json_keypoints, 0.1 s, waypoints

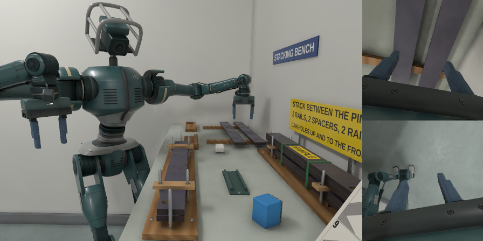R 368 -340 172, 0 1 -100, 13 -99 -1, 56. L 277 648 132, -1 0 -100, 66 75 -1, 86. Base. Camera 1097 -457 335, -77 62 -16, 63 78 -1
{"right": {"points": [368.0, -340.7, 291.9, 363.1, -302.0, 172.2, 373.3, -377.1, 171.5]}, "left": {"points": [278.0, 648.8, 252.1, 311.7, 688.4, 131.8, 242.3, 608.6, 132.5]}, "base": [0.0, 0.0, 0.000]}

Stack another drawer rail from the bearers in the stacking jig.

{"right": {"points": [367.4, -338.8, 291.4, 363.5, -301.1, 171.4, 373.6, -376.2, 171.4]}, "left": {"points": [266.4, 676.0, 237.1, 300.2, 715.6, 116.7, 230.8, 635.8, 117.4]}, "base": [-0.1, -0.1, 0.000]}
